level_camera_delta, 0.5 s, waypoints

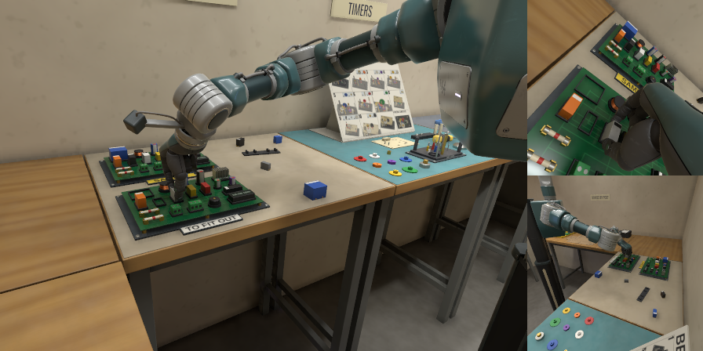R -163 291 609, -2 100 1, -55 -2 84, 10, tips 15 30 123, 15 66 125, 6 45 63, -10 43 56, -22 41 51. Base. Camera 1178, 2 38 93, 100 -5 0

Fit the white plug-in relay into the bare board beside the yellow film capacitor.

R501477505500501500505t500497500i500504500m500500500r500500500l500500500 B500500500
